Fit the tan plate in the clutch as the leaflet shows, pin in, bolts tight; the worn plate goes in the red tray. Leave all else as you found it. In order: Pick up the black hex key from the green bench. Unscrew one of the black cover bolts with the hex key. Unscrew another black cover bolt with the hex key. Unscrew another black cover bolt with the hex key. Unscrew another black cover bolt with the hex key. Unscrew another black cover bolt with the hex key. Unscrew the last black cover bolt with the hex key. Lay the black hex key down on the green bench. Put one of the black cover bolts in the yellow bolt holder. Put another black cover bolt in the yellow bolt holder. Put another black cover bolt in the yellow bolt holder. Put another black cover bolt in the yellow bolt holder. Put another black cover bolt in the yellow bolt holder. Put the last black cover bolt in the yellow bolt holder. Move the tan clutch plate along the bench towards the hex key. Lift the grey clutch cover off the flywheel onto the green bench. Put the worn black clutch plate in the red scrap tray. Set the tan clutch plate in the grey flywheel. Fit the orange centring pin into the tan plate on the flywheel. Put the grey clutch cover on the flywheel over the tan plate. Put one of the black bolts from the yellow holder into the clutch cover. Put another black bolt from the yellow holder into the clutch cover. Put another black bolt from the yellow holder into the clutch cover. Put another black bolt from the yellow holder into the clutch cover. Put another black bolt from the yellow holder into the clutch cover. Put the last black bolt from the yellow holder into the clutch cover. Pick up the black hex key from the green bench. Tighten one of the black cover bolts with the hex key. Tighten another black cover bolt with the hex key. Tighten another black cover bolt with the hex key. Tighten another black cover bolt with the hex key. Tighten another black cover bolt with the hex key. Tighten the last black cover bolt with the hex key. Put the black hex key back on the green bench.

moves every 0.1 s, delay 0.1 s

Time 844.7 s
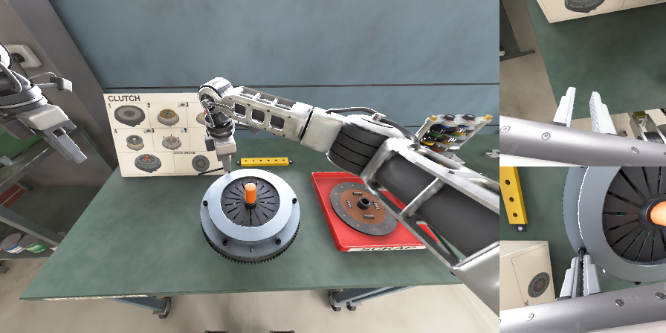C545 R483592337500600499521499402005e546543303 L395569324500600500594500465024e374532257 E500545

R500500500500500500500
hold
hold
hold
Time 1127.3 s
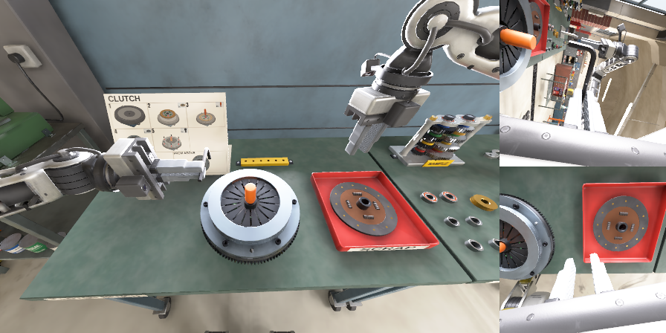C545 R565562320500600500597500524024e617525270 L480554300600500502500400500006e373542250 E500545

R552510503500496500500
R552510503500496500500
R550509504500496500500
R548509504500497499500
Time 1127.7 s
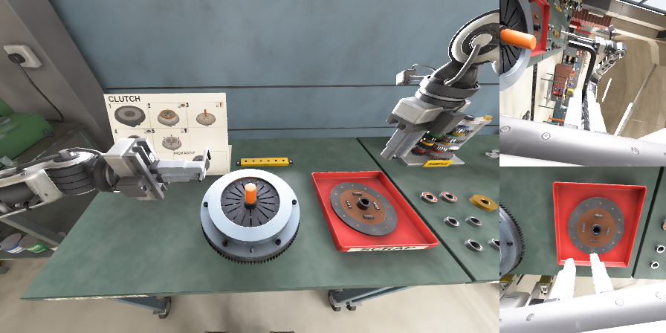C545 R589566321499600500595501530024e624528259 L480554300600500502500400500006e373543250 E500545

R540507503500497499500
R529505502
R517503501
R507501501
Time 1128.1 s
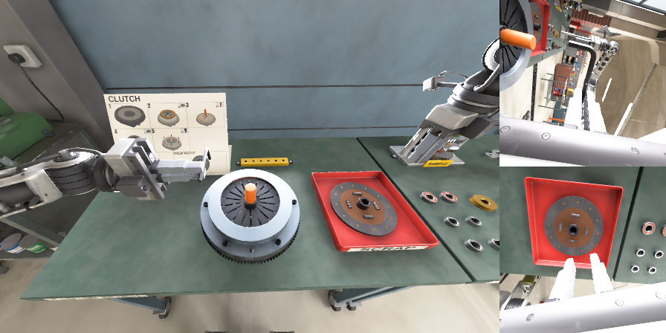C545 R604569322500600500594500533024e625529255 L480554300600500502500400500006e372542250 E500545

hold
R500500500
R500500500500499500500
hold
